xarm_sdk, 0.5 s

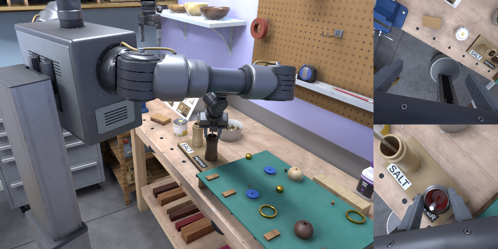R 516 -138 144, 32 27 -91, 65 -76 0, 44. L 554 290 468, 0 0 -100, 0 -100 0, 110. Base. Camera -319 -783 725, 65 61 -45, 69 -72 1
right.set_servo_cartesian([515.7, -138.3, 144.0, 179.8, -25.0, 40.6])
right.set_gripper_position(338)
left.set_servo_cartesian([554.4, 289.6, 468.1, 180.0, 0.0, 0.0])
left.set_gripper_position(850)
base.move(0.0, 0.0, 0.0)

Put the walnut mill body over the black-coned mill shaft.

right.set_servo_cartesian([515.2, -138.9, 131.0, 180.0, -24.8, 40.6])
right.set_gripper_position(262)
left.set_servo_cartesian([554.6, 289.5, 467.9, 180.0, 0.0, 0.0])
